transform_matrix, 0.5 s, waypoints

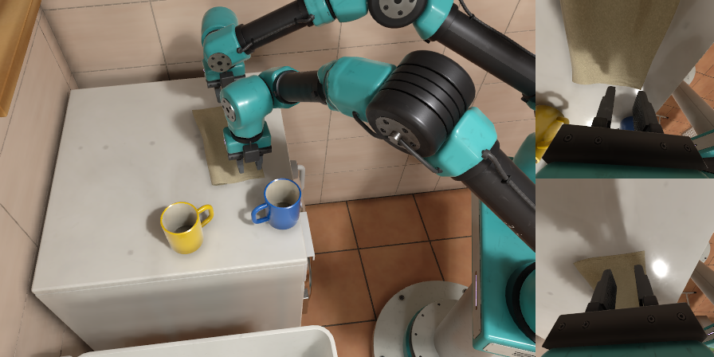R 801 -217 57, 2 1 -100, -88 -48 -2, 31. L 686 -13 57, 2 1 -100, -89 -46 -2, 30. Camera 463 618 898, 16 -57 -80, -97 -24 -3
right matrix: 0.476 -0.879 0.020 0.801 -0.880 -0.476 0.008 -0.217 0.002 -0.021 -1.000 0.057; gripper: 0.031
left matrix: 0.464 -0.886 0.015 0.686 -0.886 -0.464 0.010 -0.013 -0.002 -0.018 -1.000 0.057; gripper: 0.030

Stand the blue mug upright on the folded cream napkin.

right matrix: 0.388 -0.922 0.018 0.780 -0.922 -0.388 0.007 -0.224 0.001 -0.019 -1.000 0.086
left matrix: 0.374 -0.927 0.015 0.675 -0.927 -0.374 0.009 -0.003 -0.003 -0.017 -1.000 0.089; gripper: 0.054
